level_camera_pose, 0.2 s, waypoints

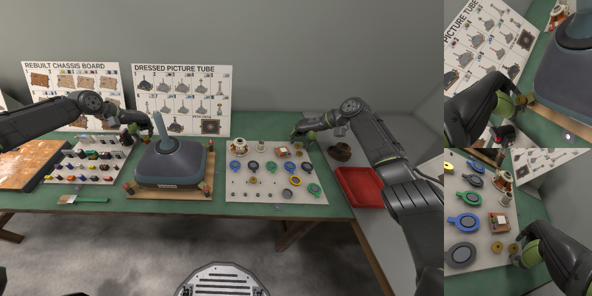R 322 497 488, 0 100 1, -85 0 53, 21, tips 15 22 125, 15 72 126, 6 43 74, -10 41 66, -22 39 60. L -299 448 475, -1 100 1, -67 0 -75, 11, tips 15 -28 124, 15 -62 125, 7 -45 63, -10 -42 56, -22 -42 51. Base. Head 2 47. Camera 524, 0 73 68, 100 0 0
R580624372500600501415500553021t500500500i500500500m500500500r500500500l500500500 L425612369499600501433500425011t500500500i500500500m500500500r500500500l500500500 B500500500 E500500

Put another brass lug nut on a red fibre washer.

R580626372500600501415500553019t500503500i500497500l500500499 L425612369500600501433500425000t500484496i502513496r501501500 B500499500 E498500
